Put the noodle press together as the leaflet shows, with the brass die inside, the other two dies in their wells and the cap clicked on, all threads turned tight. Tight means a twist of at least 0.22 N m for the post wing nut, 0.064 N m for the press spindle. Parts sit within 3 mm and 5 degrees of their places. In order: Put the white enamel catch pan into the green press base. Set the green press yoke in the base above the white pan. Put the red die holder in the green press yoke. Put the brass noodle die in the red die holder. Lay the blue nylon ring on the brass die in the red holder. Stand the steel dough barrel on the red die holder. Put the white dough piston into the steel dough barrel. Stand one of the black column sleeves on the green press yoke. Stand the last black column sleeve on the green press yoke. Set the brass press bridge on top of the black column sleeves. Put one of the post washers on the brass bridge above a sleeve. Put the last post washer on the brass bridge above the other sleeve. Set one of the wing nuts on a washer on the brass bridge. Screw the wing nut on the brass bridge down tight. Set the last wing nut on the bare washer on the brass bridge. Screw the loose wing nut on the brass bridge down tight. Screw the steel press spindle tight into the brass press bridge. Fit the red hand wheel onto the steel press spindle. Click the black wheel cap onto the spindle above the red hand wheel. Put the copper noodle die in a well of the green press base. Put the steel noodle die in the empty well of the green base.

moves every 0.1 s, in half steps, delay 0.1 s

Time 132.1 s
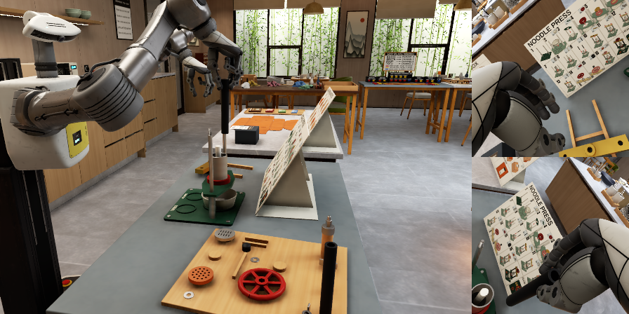C517 R493522498501600500586500551013t516535634i526564635m507565635r489547560e437522420 L465540604500600500402500520028t515471634i525427635m507427635r489457571e394512679

Rt500518494
Rt500518494
Rt500518494
R494492504t500517494
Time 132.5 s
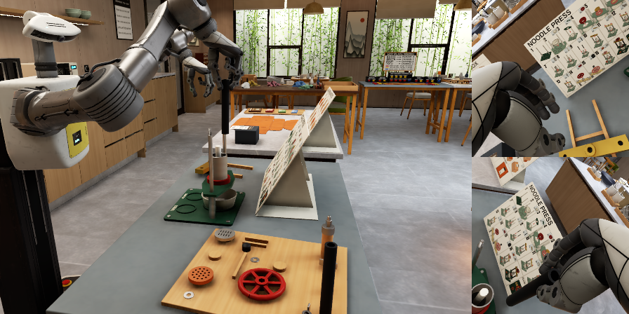C517 R493523499500600500586500551013t516535634i526564635m507565635r489547560e438522420 L466540604500600500402500520028t515471634i525427635m507427635r489457571e394512679

R494478523t499517494
R493464547500498500500t499517494m500490495
R493450567500496500500t499517494
R491446577500496500500t499518494
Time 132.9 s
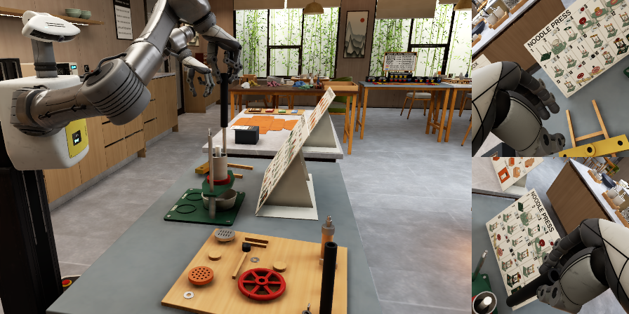C517 R493516507500600500585500552014t516535634i526564635m507564635r489547560e442517428 L466540604500600500402500520028t515471634i525427635m507427635r489457571e394512679

R490456583500496498500t499518494m499491496
R490472587500496498500t500518494i498493498
R492490587502496500500t500518494
R493504579t499518495
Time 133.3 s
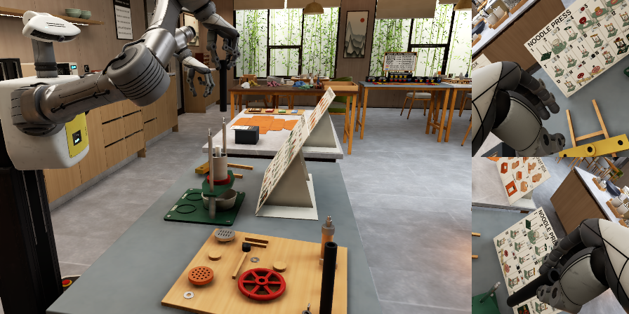C517 R491510526500600500584500555014t516535634i526564635m507564635r489547560e450511443 L465540604500600500402500520028t515471634i525427635m507427635r489457571e394512679

R496516552t499518494i498492497
R496518524t499518494
R496512504t499518494
Rt499518494
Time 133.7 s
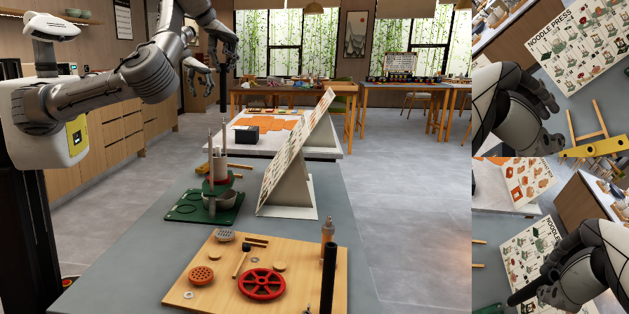C517 R491513534500600500584500555014t516535634i525564635m507564635r489547560e452513448 L465540604500600500402500520028t515471634i525427635m507427635r489457571e394512679

Rt499518494
Rt499518494
Rt499518494
Rt499518494
Rt499518494
Rt499518494
Rt499518494
Rt499518494
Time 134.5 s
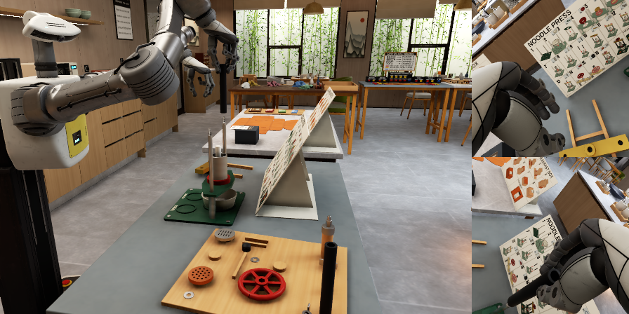C517 R491513534500600500583500555014t516535634i525564635m507564635r489547560e452513448 L465540604500600500402500520028t515471634i525427635m507427635r489457571e394512679

Rt499518494
Rt498518494
R498504496t498518494
R498514496498500498500t498518494
R498526498t498518494
R498532498t498518494
R498530498t498518494
